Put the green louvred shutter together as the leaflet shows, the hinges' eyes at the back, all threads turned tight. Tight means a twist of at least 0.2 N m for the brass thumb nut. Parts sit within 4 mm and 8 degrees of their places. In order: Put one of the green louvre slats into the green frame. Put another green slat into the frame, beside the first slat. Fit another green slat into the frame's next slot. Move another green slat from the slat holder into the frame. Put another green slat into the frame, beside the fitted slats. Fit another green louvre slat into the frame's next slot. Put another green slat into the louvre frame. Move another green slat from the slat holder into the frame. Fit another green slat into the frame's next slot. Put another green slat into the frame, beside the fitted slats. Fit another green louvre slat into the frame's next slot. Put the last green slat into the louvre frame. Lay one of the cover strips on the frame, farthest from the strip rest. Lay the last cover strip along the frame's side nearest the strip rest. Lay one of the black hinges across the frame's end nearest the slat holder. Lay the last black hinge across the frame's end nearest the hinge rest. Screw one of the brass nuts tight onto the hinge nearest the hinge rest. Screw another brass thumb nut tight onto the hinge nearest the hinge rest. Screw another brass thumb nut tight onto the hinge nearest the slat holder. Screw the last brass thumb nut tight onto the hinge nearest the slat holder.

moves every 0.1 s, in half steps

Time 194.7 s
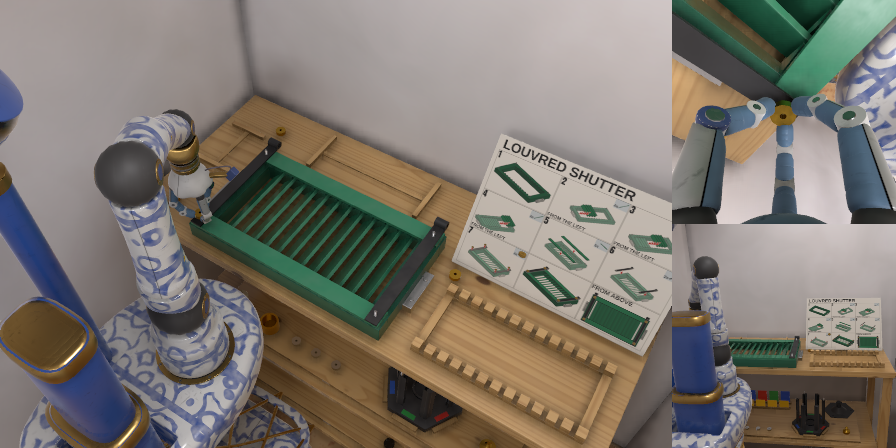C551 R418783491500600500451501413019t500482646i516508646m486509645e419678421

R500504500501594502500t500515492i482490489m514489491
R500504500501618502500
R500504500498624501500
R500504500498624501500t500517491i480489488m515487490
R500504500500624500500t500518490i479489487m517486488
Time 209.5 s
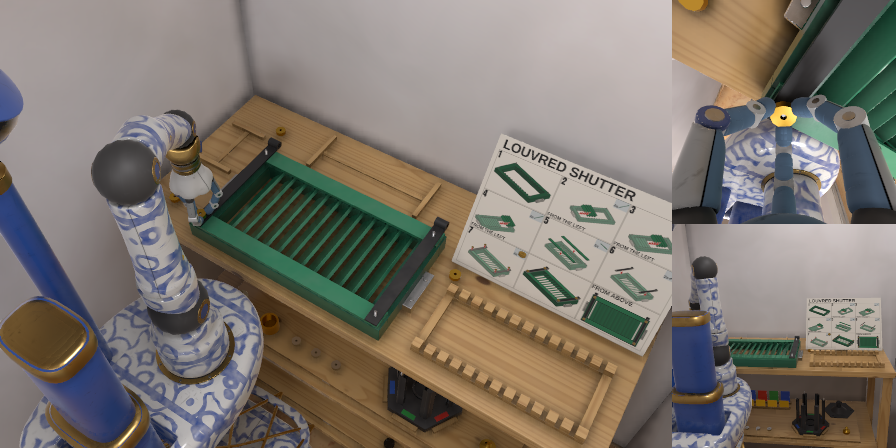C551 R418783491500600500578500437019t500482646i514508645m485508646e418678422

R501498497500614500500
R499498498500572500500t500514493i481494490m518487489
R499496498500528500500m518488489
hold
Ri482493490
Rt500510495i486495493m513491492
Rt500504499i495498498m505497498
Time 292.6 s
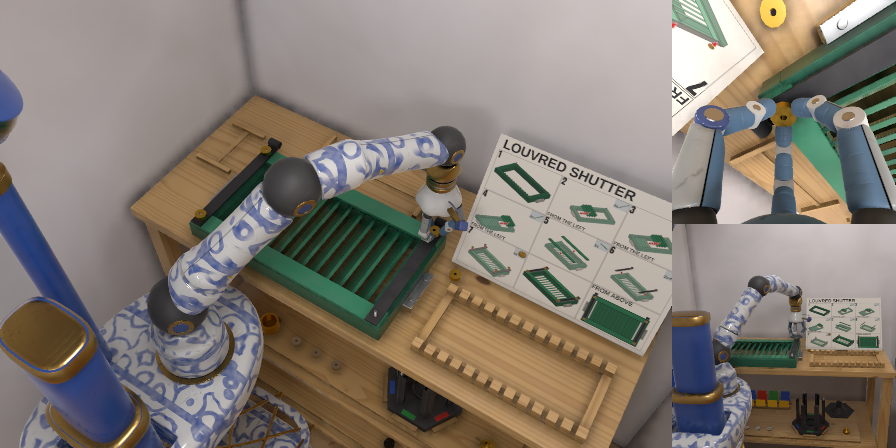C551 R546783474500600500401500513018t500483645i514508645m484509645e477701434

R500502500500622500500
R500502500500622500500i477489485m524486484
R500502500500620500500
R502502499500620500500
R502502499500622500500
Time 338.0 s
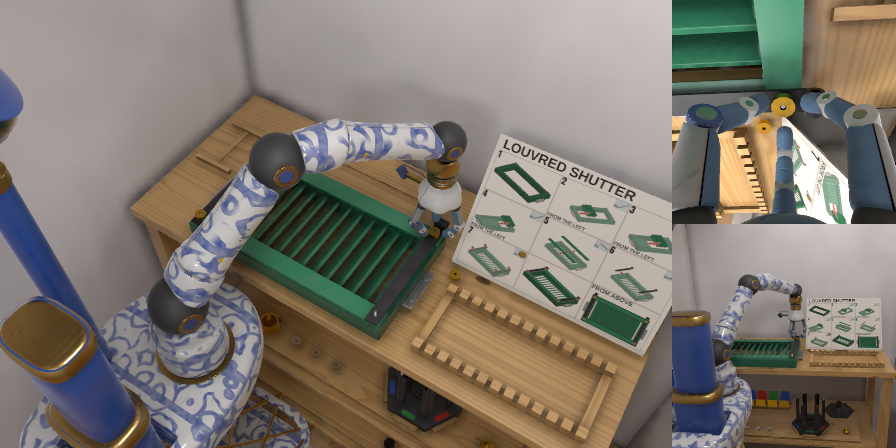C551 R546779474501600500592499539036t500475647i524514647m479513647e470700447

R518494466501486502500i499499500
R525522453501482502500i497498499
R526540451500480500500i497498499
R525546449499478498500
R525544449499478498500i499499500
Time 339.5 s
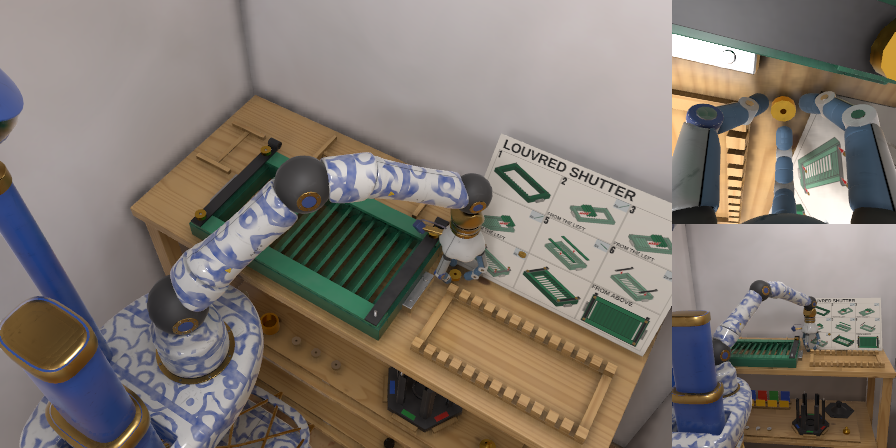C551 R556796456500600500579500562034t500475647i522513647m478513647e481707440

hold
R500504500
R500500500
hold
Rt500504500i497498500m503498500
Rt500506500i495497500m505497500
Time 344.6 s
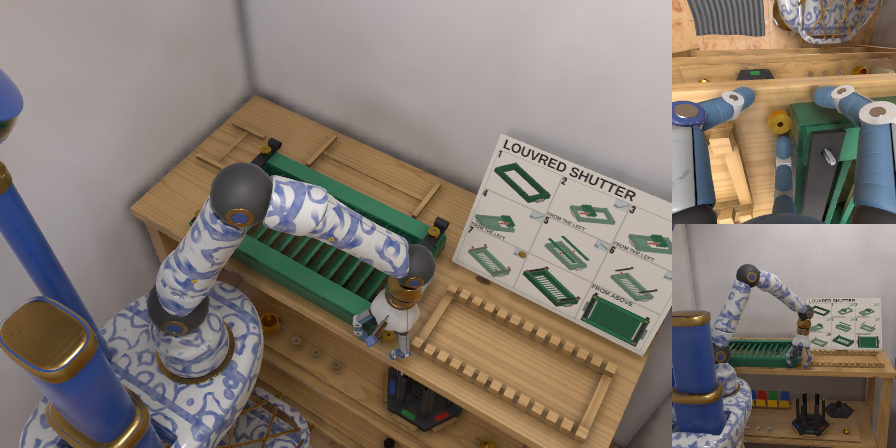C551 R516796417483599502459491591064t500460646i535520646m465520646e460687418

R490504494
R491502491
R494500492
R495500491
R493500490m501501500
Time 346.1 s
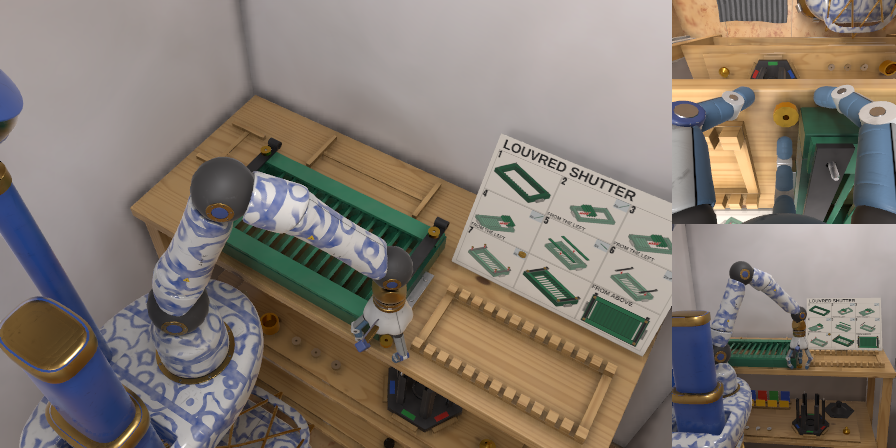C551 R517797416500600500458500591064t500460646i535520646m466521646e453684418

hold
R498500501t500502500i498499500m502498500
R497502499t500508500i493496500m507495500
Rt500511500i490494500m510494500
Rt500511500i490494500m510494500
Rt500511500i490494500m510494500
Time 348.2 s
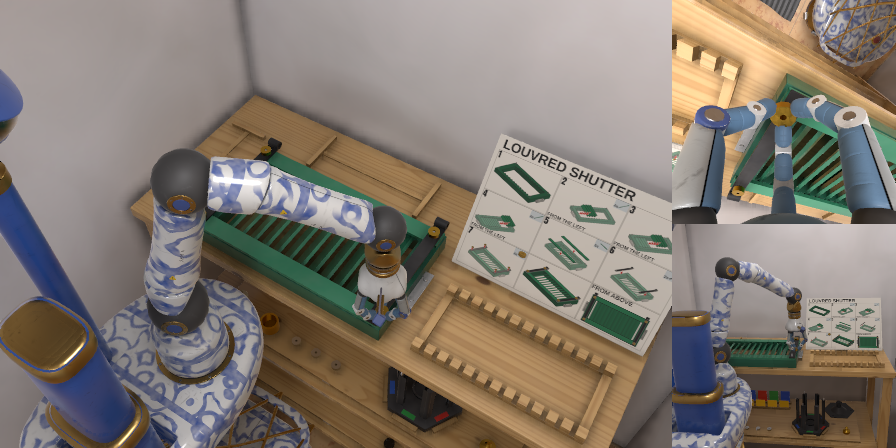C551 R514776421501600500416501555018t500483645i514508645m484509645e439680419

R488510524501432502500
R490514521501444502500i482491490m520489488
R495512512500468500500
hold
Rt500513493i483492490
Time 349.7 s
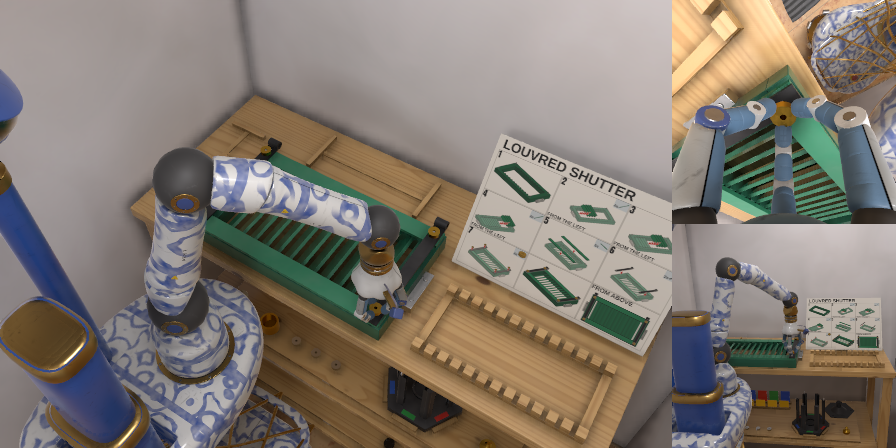C551 R512781425500600500402500518019t500483645i514508645m484508645e440680419

R500504500
hold
hold
R500502500t500515492i480491488m523488486
R500506500t499517491i478489486m525486484
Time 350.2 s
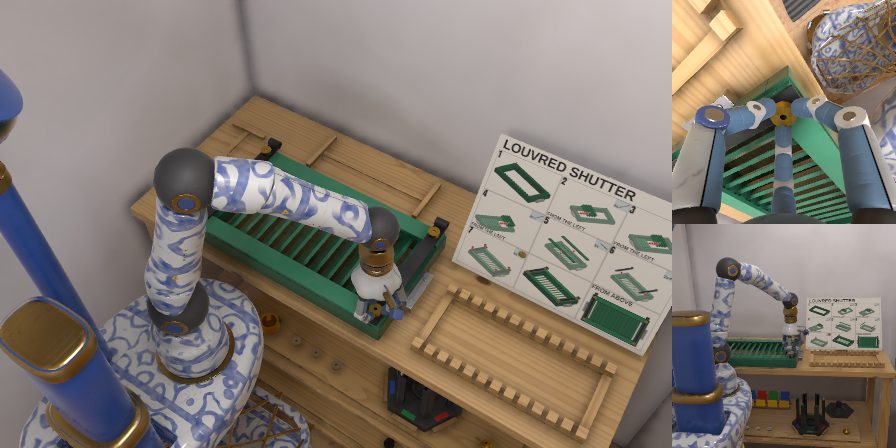C551 R512782425500600500402501517019t500483645i514508645m484509645e441680419

R500506500t499518490i477489485m526486482
R500506500500508500500
R498504501500550500500
R498502501500594500500i476489484m526485482
R500502500502618499500t499519490i475489484
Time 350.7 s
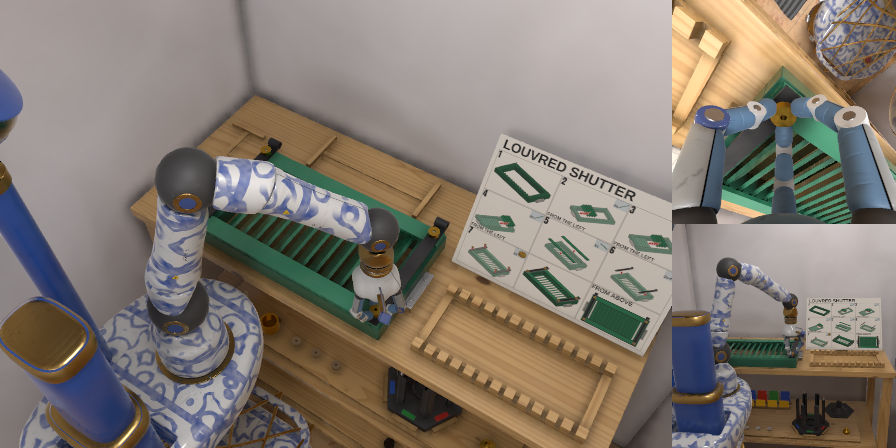C551 R512783425501600500413501550018t500483645i515508645m485509645e441680419

R500502500503622501500i475489483m527484481
R500502500501624502500t499519490i474489483
R500502500501624502500
R500502500500624500500
R502502499500624500500t499518490i475489484m526484482
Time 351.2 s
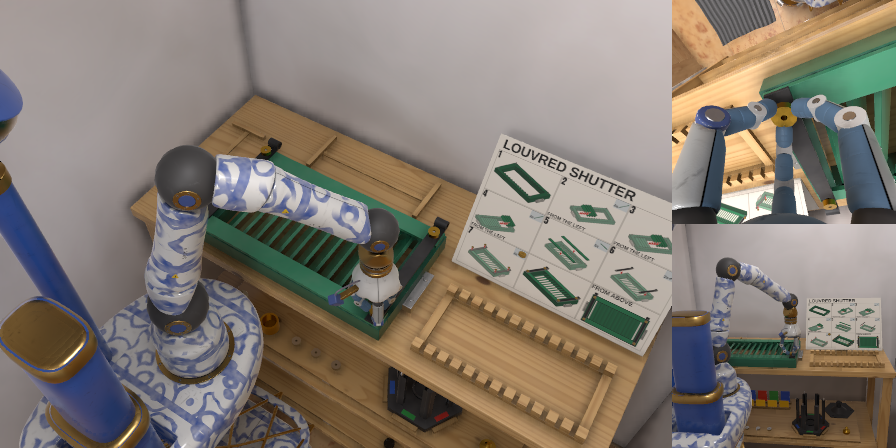C551 R512783425500600500495500600018t500484645i514508645m484509645e441680421

R502502499500624500500
R502502499502624499500
R501502497502624499500
R501502497502624499500
R501502497500624500500
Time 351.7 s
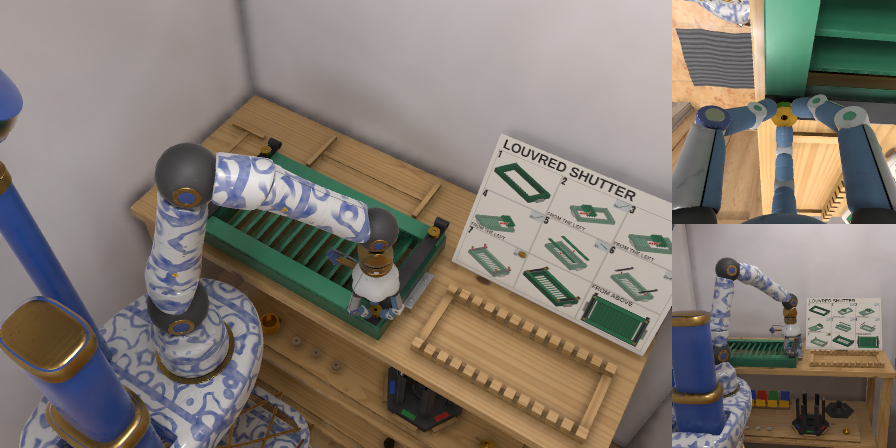C551 R512783426501600500592499538018t500484645i515508645m485509645e441680422

R501502497501624502500
R501502497503624501500
R500502496502624499500
R500502496500624500500
R500502496500624500500i474490483
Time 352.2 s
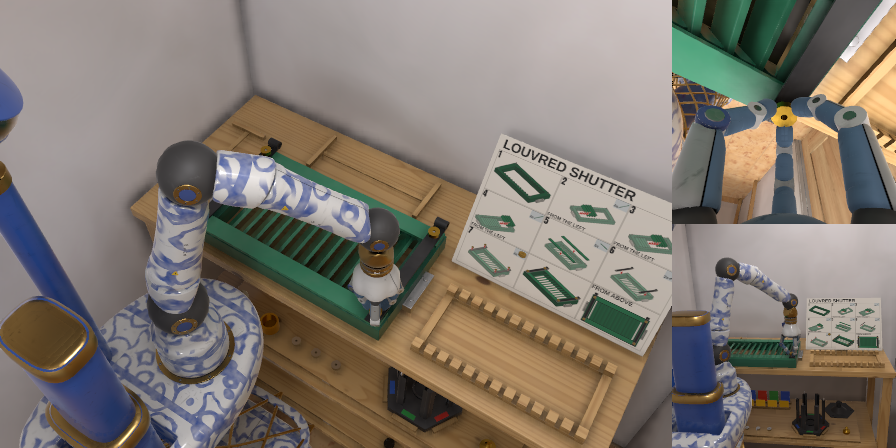C551 R512783426500600500575500433018t500484645i515508645m485509645e441680423

R500502496500624500500
R498502496500624500500
R498502496500624500500t499518490i473490483m526483481
R498502496500626500500e498500496
R496502497500626500500
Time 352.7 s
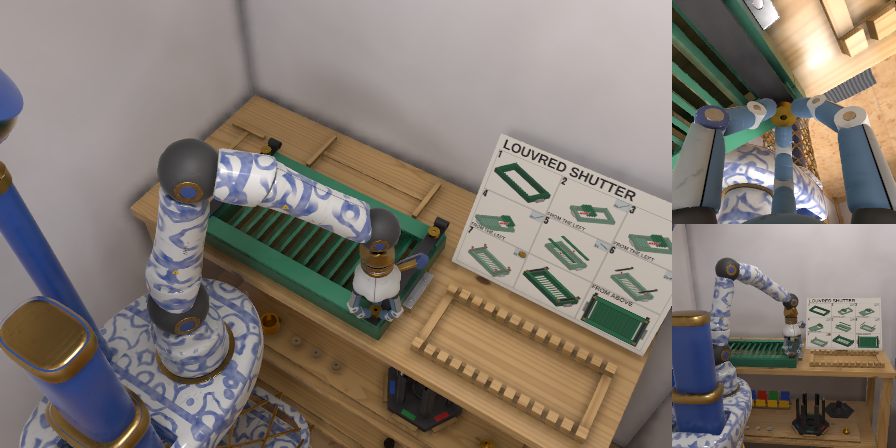C551 R512783426500600500472500404018t500483645i514508645m484508645e441680424

R496500497500616500500
R497500499500574500500t499520490m528484480
hold
hold
hold
R497500499t500510495i486495492m515491491
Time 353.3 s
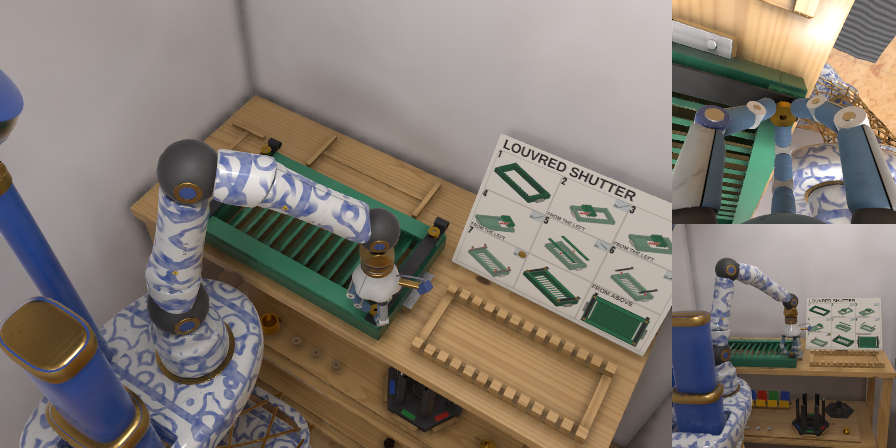C551 R512783425501600500426500433018t500483645i514508645m484508645e441680424

R497496499500492500500t500500499i499500500m501500500
R497492499500452500500t500499500i501500500m499500500
R497488499500406500500t500499500i501501500m499501500
R498490501500382500500
R500496500498378501500
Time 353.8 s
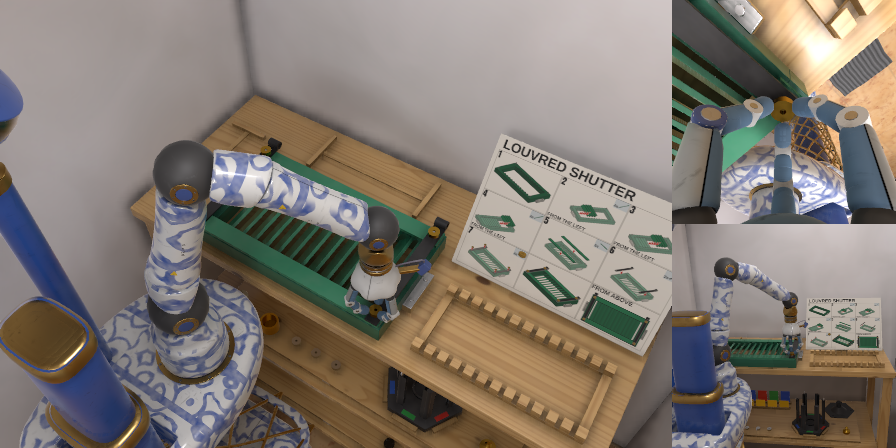C551 R512781425501600500463500407022t500480646i516509645m483508645e440680423

R502500499498378501500t500499500i502501500m499501500
R500500500500378500500t500498501i503502501m498502501
R500500500500378500500
R500498500500378500500i502501501
R500500500500376500500t500499500
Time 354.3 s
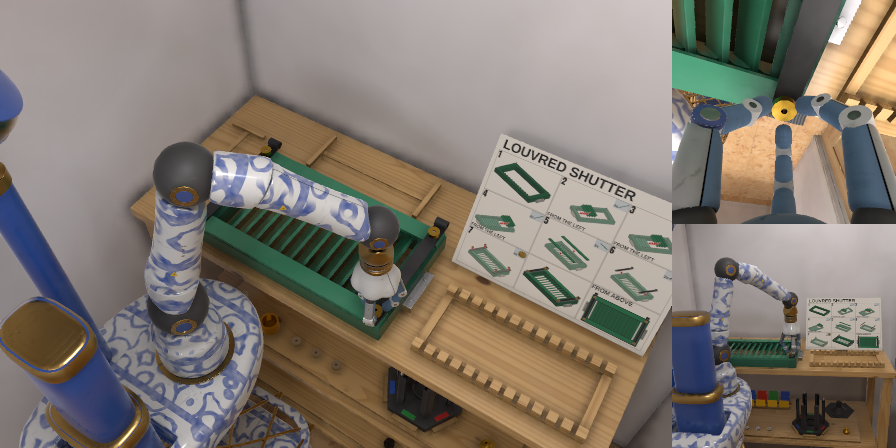C551 R512781425501600500567500426027t500478646i518511646m481510646e440680422

R500500500500376500500t500499500i502501500m499501500
R500500500498378501500t500499500
R500498500498378501500i501501500
R500500500500378500500
R500500500500378500500
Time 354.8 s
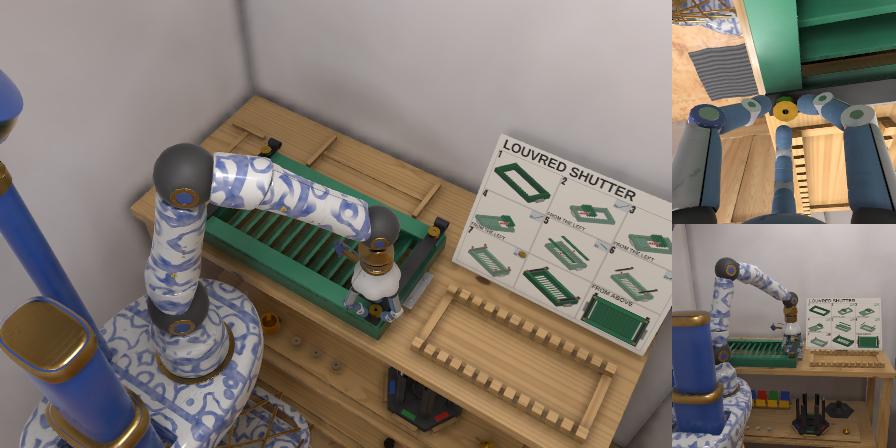C551 R512781425500600500592500539030t500477646i520512646m480511646e440680421

R500500500500378500500
R500500500500378500500
R500500500499378498500
R500500500497378499500
R500498500498378501500
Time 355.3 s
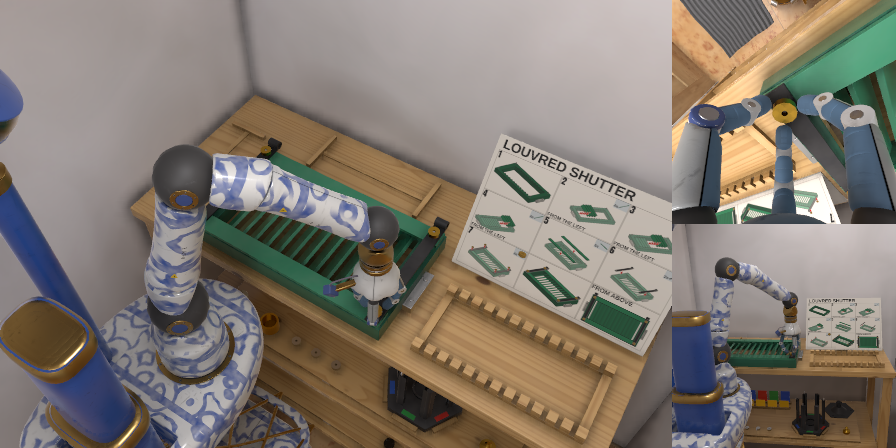C551 R512781425501600500505500600030t500477646i520512646m480511646e440680421

R502498499498378501500
R500500500500376500500
R500502500500376500500
R500506500500378500500
R500512500499388498500
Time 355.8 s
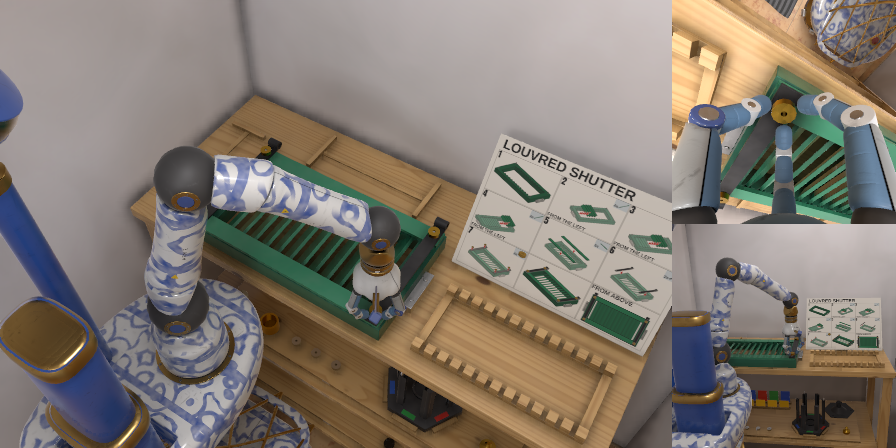C551 R512781425500600500412500548030t500477646i520512646m480511646e440680420

R498510501499428498500
R500504500500472500500
hold
hold
Rt500502500i499499500m502499500
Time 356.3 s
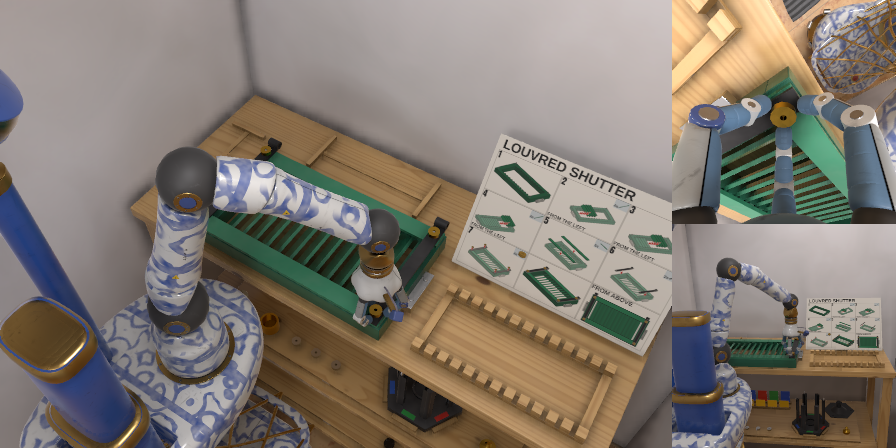C551 R512783425500600500401500517030t500477646i520512646m480511646e441680420

Rt500504500i497498500m504498500
Rt500504500
Rt500503500i497498500m503498500
Rt500503499i496498499m505497498
Rt500509495i489493494m513493493
Ri490494494
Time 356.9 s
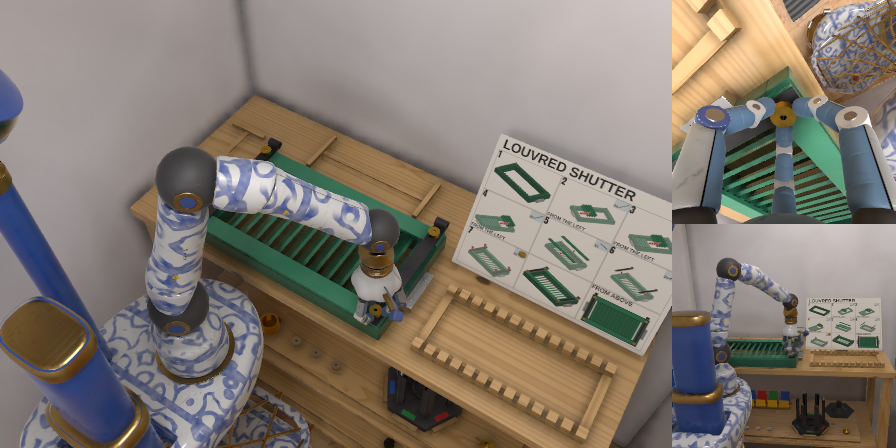C551 R512783425500600500402500517020t500482646i515509645m484510646e441680420

Rt500509495i490494494m513492493
R500498500500508500500t500511495i487492493m515490492
R500498500500550500500t500514493i484490490m518489489
R499498498500594500500t500515493m518488489
R499498498500618500500t500516492i482490489m519487488
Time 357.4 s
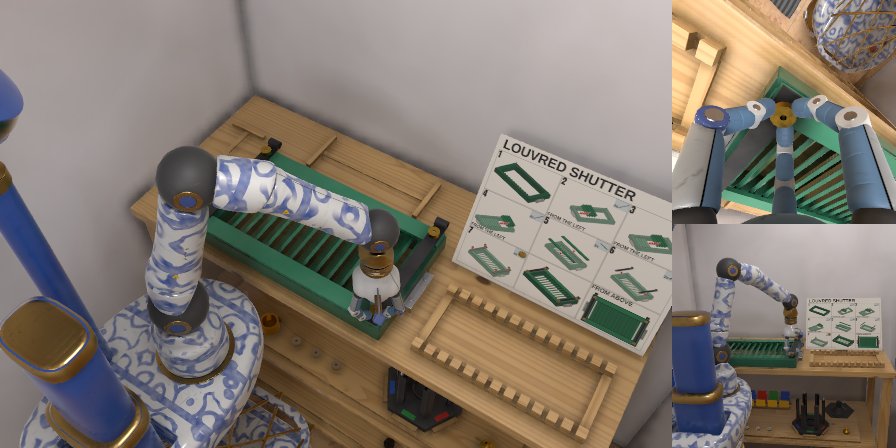C551 R512783426500600500419500559019t500483645i515509645m485510645e441680420

R499498498500622500500t500517491i480488487m521485485
R499498498500622500500t500519490i478487485m523484483
R499498498500622500500t500520489i477486484m524483482
R501496497502622499500i478486485m524483483
R501496497502622499500t500519490m523483483
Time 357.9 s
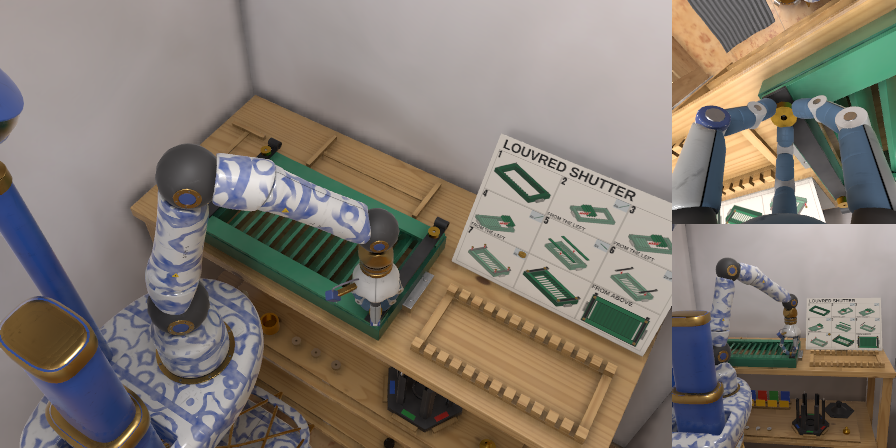C551 R512783426501600500518500598018t500483645i514509645m485510645e441680421

R501498497500624500500
R499498498501624502500
R499496498502622499500t500517491i479487486m521483485
R501496497502622499500
R501496497500622500500
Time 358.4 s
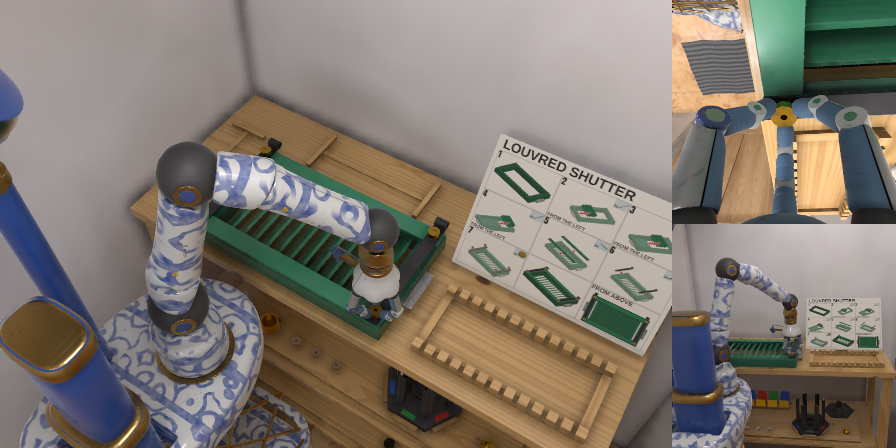C551 R512783426501600500596499527019t500483645i515509645m486510645e441680422

R498496496500624500500
R498496496502624499500
R498496496502622499500i479488487m519483486
R499496498500622500500t500517491e500498496
R499496498500622500500i479489487
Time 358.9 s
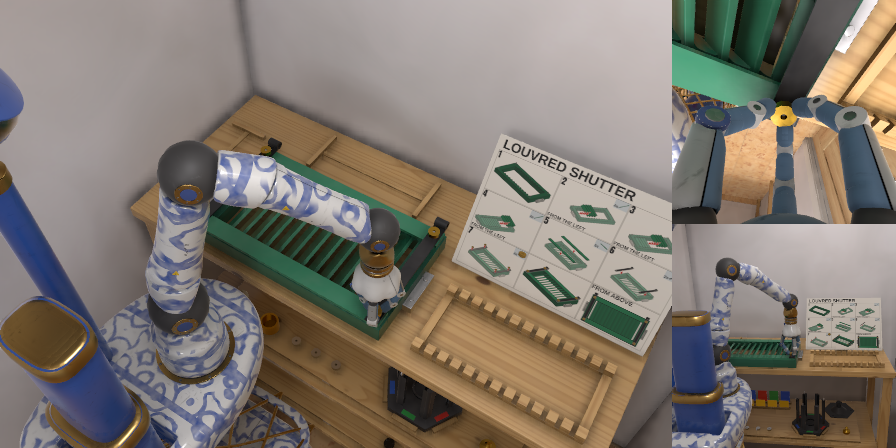C551 R512783426500600500566500425019t500483645i515508645m486509645e441680423

R498496496502622499500i480489487m518484486
R499496498502622499500t500517491i481489488m518485487
R499496498500624500500
R499496498500624500500
R497496499500622500500
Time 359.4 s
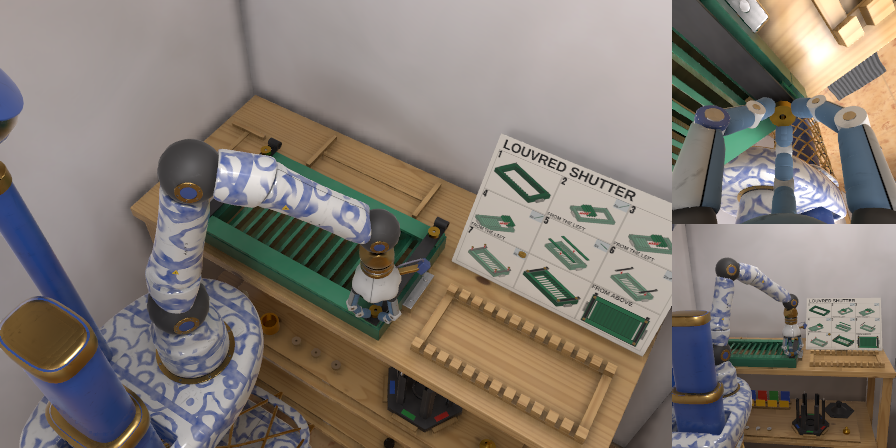C551 R512783425500600500461500408019t500482646i514508645m485509645e441680424

R497496499500614500500
R499496498500572500500
R500496500500528500500
Rt500516492i484491490m516486489
Rt500514493i486492492m514487491
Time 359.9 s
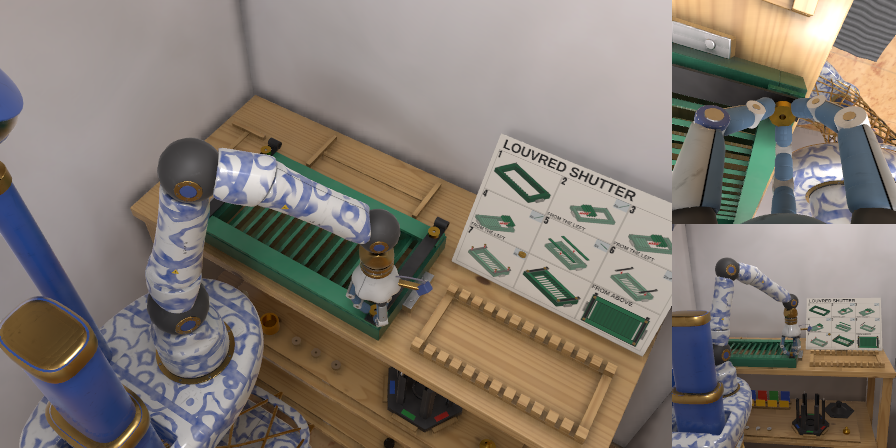C551 R512783425500600500425500433019t500482646i514508645m485508645e441680424

Rt500513494i488493493m512488492
hold
Ri489493493
R500494500
Rt500512494i489493494m512489492
hold
Rt500514493i487491492m515488490
Rt500516492i485490491m517487489
R500494500t500508496i492495496m509493495
R500492500t500499500i500501500m500500501
R500488500500474500500i501501500m499500500
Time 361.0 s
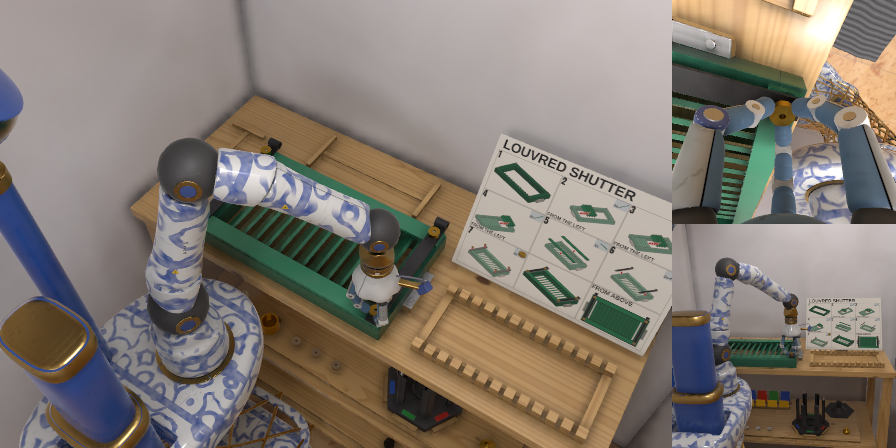C551 R512783425500600500426500433021t500481646i515509646m483509647e441680424

R500486500500426500500t500499500i502501500m499500500
R500490500500390500500t500498500m499501499
R500496500500378500500i502501500m498502500
R500500500500378500500t500498500i503501500m498502500
R500500500500378500500i503501501
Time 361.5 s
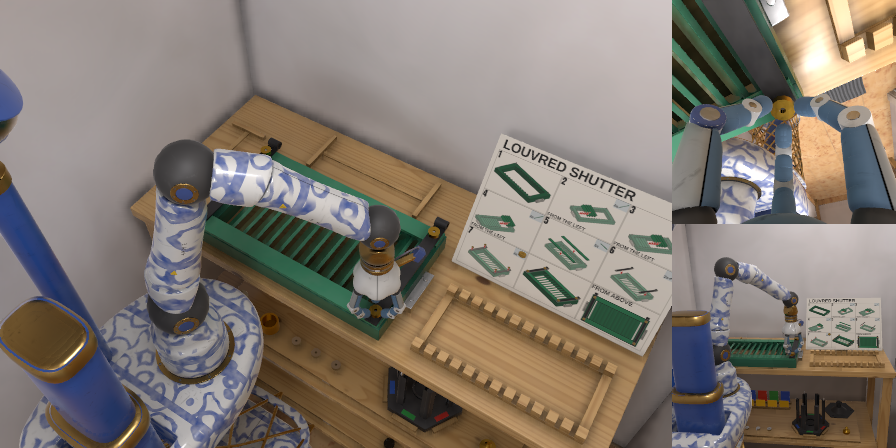C551 R512780425500600500496500400026t500478646i517510645m482510646e440680423

R500500500498378501500t500499500m499501500
R500500500498378501500m499501500
R499500498500378500500i501501500
R499500498500378500500
R500500500500378500500
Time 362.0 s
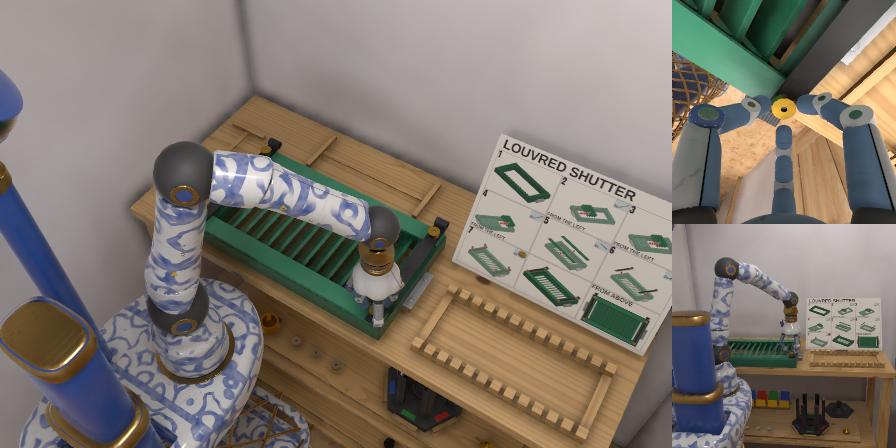C551 R512781425500600500593500463030t500477646i520511646m480511646e440680422

R501500502500378500500
R500498500500378500500
R500498500498376501500
R500500500498376501500
R500500500500378500500
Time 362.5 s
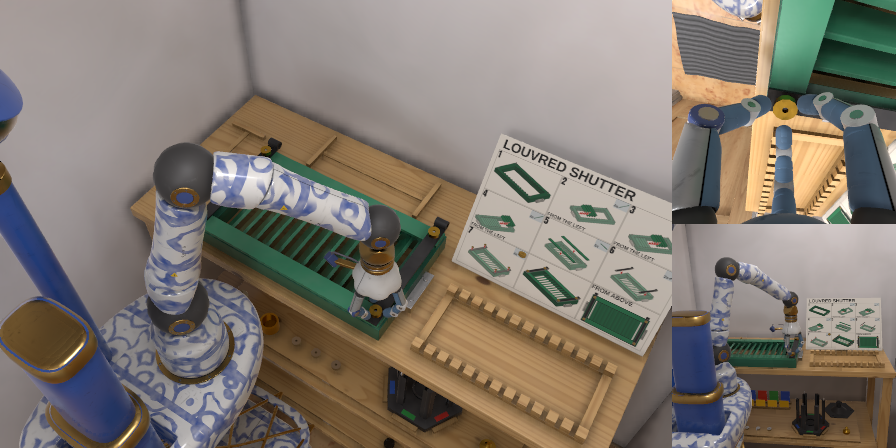C551 R512780425500600500574500568030t500477646i520512646m480511646e440680421

R500500500500378500500
R500500500499378498500
R500500500499378498500
R500498500498378501500
R500498500498378501500
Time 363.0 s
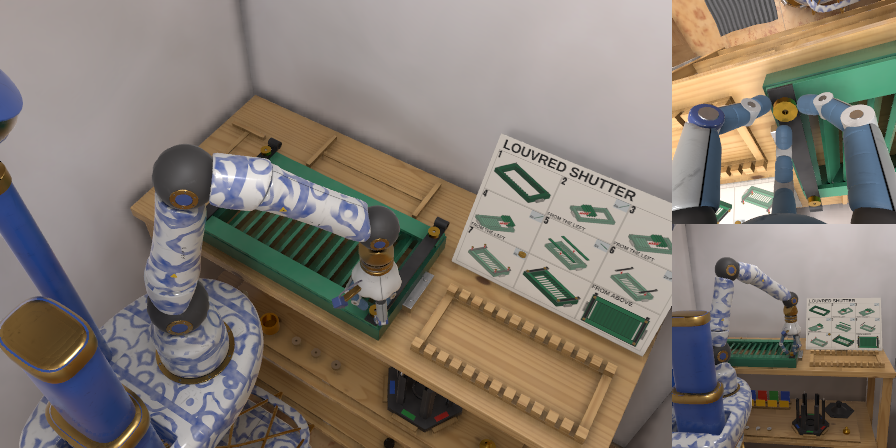C551 R512781425501600500482500598030t500477646i520512646m480511646e440680421

R500500500500378500500
R498504501500378500500
R500510500499378498500
R500512500499404498500
R500506500500452500500
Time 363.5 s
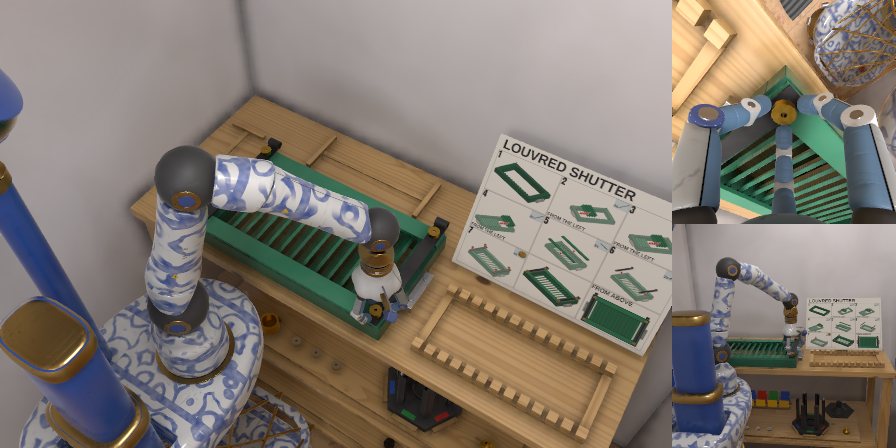C551 R512782425501600500403501523030t500477646i520512646m480511646e441680420

hold
hold
R500500500500500500500
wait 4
R500502500
hold
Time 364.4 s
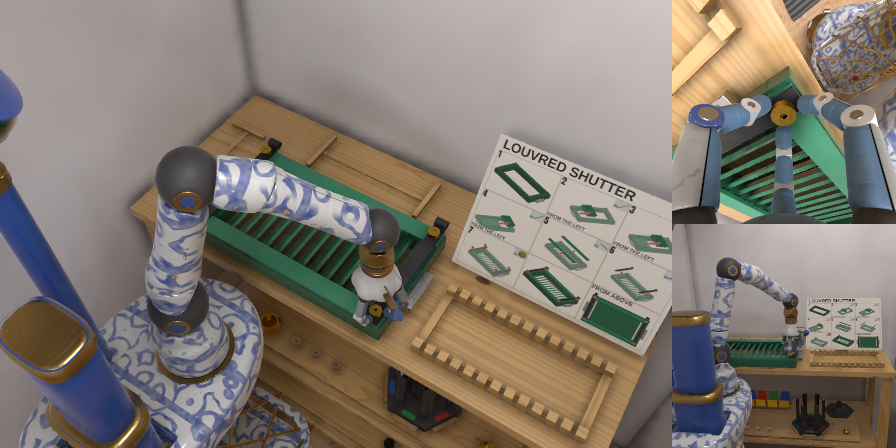C551 R512783425500600500401500517030t500477646i520512646m480511646e441680420

hold
hold
Rt500504500i497498500m504498500
hold
Rt500504500i497498500m504498500
Rt500501499i497498499m504498498
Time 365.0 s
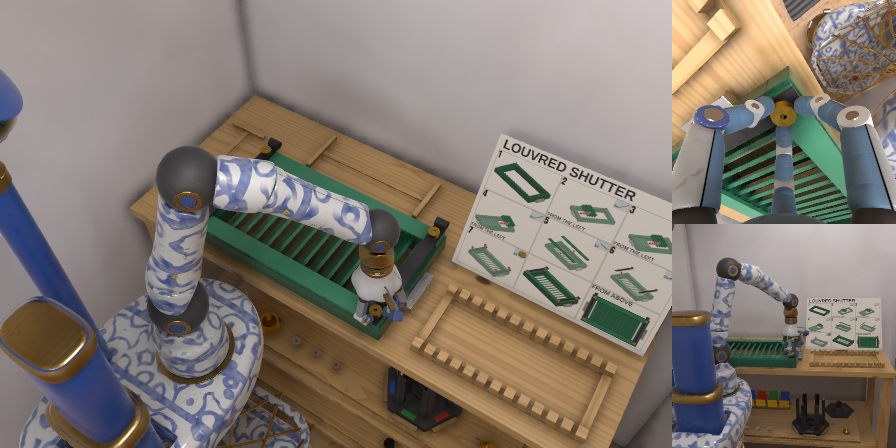C551 R512783425500600500401500517024t500481646i517510646m482510647e441680420

Rt500508496i489494494m513493493
Rt500509496i488493494m513492493
Rt500511495i487493493m515491492
Rt500514494i484491491m519488489
R499498498500526500500t500514493i483490490m520488488
R499498498500574500500
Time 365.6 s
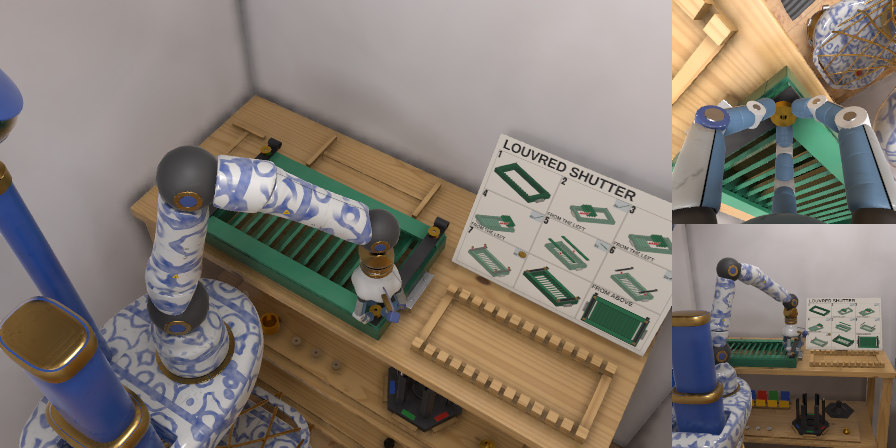C551 R512783425500600500405500531019t500483645i514509645m484510646e441680420

R499498498500610500500t500514492i483490489m520487487
R501498497500622500500t500516491i481488487m522486485
R501498497500622500500t500518490i479487485m524484483
R502498499500622500500t500519490i477486484m526483482
R501498497500624500500t500520489i476485483m526482481
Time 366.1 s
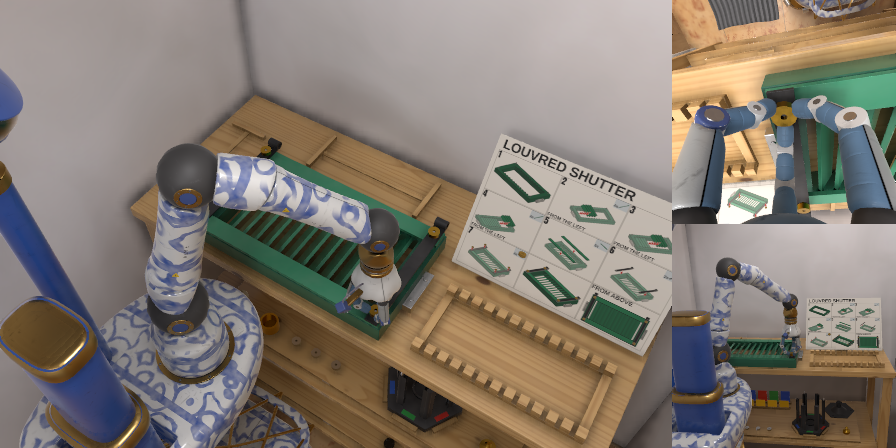C551 R512783426500600500484500599018t500483645i514509645m485510645e441680421

R501498497502624499500
R501498497502622499500t500519489m525481481
R501498497500622500500m524482482
R501498497501622502500
R501498497502622499500
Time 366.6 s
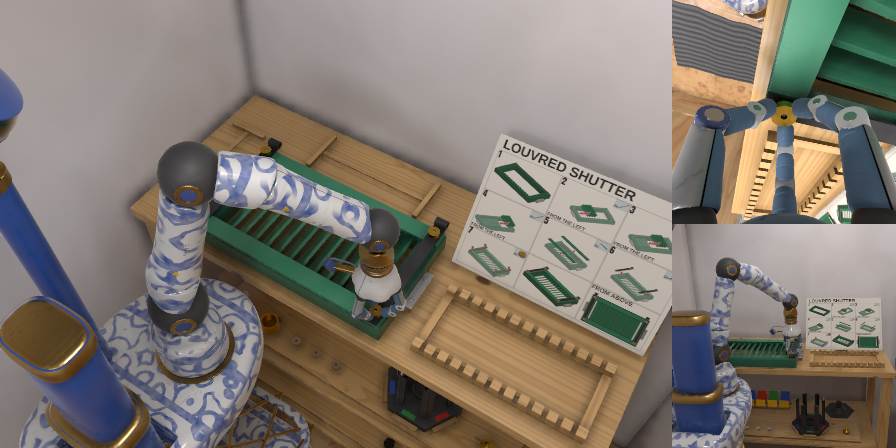C551 R512783426500600500582500557018t500483645i515509645m486510645e441680422

R501498497502624499500t500519490i477486484m523482482
R501496497500624500500
R501498497500622500500
R498498496500622500500
R498496496502622499500m522483483
